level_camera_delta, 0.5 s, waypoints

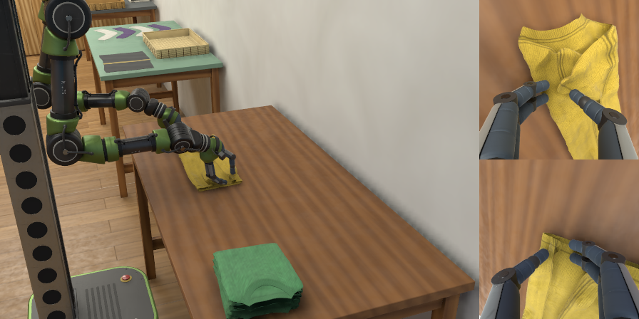R -64 843 1640, 42 90 13, -70 41 -58, 31, tips 0 -24 145, 12 23 146, -12 23 147. L -241 835 1903, 36 92 12, 92 -34 -18, 31, tips 0 25 145, 12 -23 147, -12 -23 147. Base. Camera 876, -1 43 90, 100 3 0

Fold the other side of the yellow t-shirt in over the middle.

R491469500485472509501t500500500i500500500m500500500 L499469504505524513501t500500500i500500500m500500500 B500500500
